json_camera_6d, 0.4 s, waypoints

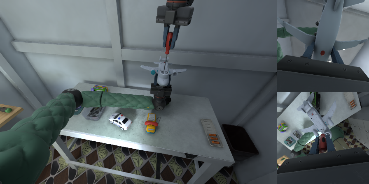R 122 -190 446, 0 75 66, 85 35 -40, 22. L 123 -89 559, 0 -77 -64, -99 -10 13, 51. Base. Head 9 39. Camera 685, 0 -77 -64
{"right": {"position": [0.122, -0.190, 0.446], "rotation": [0.532, -0.558, 0.637, 0.847, 0.353, -0.398], "gripper": 0.022}, "left": {"position": [0.123, -0.089, 0.559], "rotation": [0.163, -0.629, 0.760, -0.987, -0.100, 0.128], "gripper": 0.051}, "base": [0.000, 0.000, 0.000], "head": [0.164, 0.681]}

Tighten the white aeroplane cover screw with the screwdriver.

{"right": {"position": [0.120, -0.191, 0.447], "rotation": [-0.368, -0.611, 0.701, 0.930, -0.237, 0.281], "gripper": 0.000}, "left": {"position": [0.124, -0.089, 0.559], "rotation": [0.163, -0.630, 0.760, -0.987, -0.100, 0.128], "gripper": 0.041}, "base": [0.000, 0.000, 0.000], "head": [0.165, 0.680]}
